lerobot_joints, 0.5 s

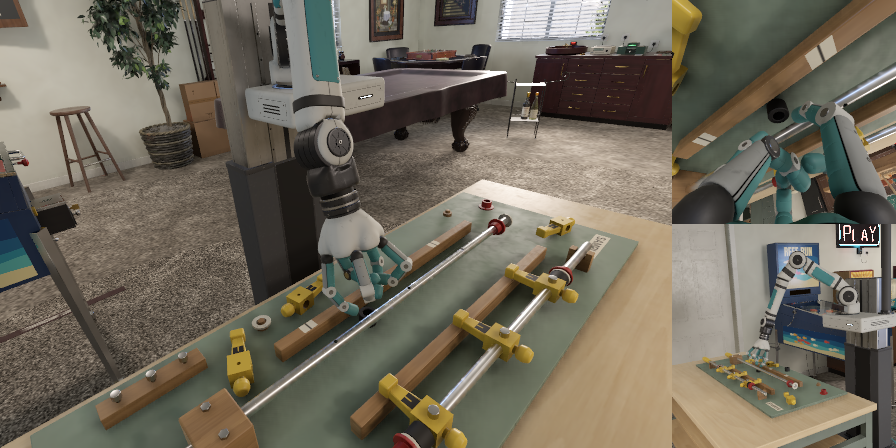R joints 34 45 111 60 13 -91, 544 -265 65, 34 0 -94, 94 0 34, 39, tips 0 28 100, 27 -9 147, 16 22 108, -16 22 108, -27 -9 147. Torso joints 771. Base. Camera 865 -600 452, -67 58 -47, 67 74 -6
{"j1.pos": 33.7, "j2.pos": 45.5, "j3.pos": 111.0, "j4.pos": 59.8, "j5.pos": 12.6, "j6.pos": -91.2, "grip.pos": 25, "thumb_x.pos": 0.0, "thumb_y.pos": 28.3, "thumb_z.pos": 99.6, "index_x.pos": 27.0, "index_y.pos": -8.8, "index_z.pos": 146.9, "middle_x.pos": 15.8, "middle_y.pos": 21.7, "middle_z.pos": 107.8, "ring_x.pos": -16.1, "ring_y.pos": 22.0, "ring_z.pos": 108.3, "little_x.pos": -27.0, "little_y.pos": -8.9, "little_z.pos": 146.8, "t1.pos": 770.8, "forward.pos": 0.0, "left.pos": 0.0, "turn_left.pos": 0.0}

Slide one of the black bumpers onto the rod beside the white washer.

{"j1.pos": 33.6, "j2.pos": 49.0, "j3.pos": 109.6, "j4.pos": 68.2, "j5.pos": 11.7, "j6.pos": -99.7, "grip.pos": 24, "thumb_x.pos": 0.0, "thumb_y.pos": 28.3, "thumb_z.pos": 99.5, "index_x.pos": 27.5, "index_y.pos": -9.1, "index_z.pos": 147.1, "middle_x.pos": 15.8, "middle_y.pos": 21.8, "middle_z.pos": 107.9, "ring_x.pos": -15.7, "ring_y.pos": 22.4, "ring_z.pos": 108.1, "little_x.pos": -27.1, "little_y.pos": -9.0, "little_z.pos": 146.7, "t1.pos": 770.8, "forward.pos": 0.0, "left.pos": 0.1, "turn_left.pos": 0.0}
